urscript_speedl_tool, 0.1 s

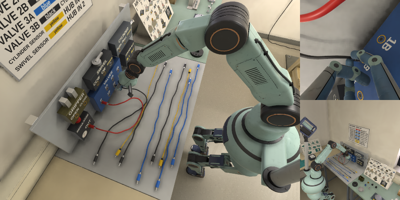R -142 736 519, -39 91 14, -86 -42 31, 17, tips 0 28 103, 10 4 148, -10 5 147. Base. Camera 787, 1 86 51, 100 -1 0

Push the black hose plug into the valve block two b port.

speedl(in_tool([0.000, 0.000, 0.000, 0.00, 0.00, 0.00]), a=5)
rq_move(253)
set_thumb([0.000, 0.000, 0.000])
set_index([-0.032, -0.004, -0.028])
set_middle([0.025, -0.005, -0.018])
set_base([0.000, 0.000, 0.00])
